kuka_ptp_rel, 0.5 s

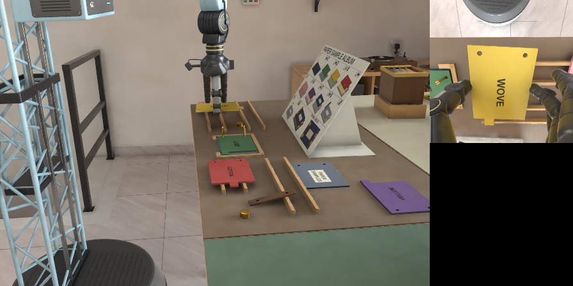R joints -12 56 -1 125 -48 -1 -32, 527 86 84, 0 -1 -100, -2 100 -1, 100, tips 0 -64 176, 30 94 176, 0 60 178, -30 95 176. Torso joints 796. Camera 526 -1330 448, -1 94 -34, 100 -1 -3

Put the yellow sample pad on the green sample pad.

PTP_REL {A1 1.49, A2 -0.14, A3 0.52, A4 -0.19, A5 18.63, A6 0.72, A7 18.20}
GRIP(85.6)
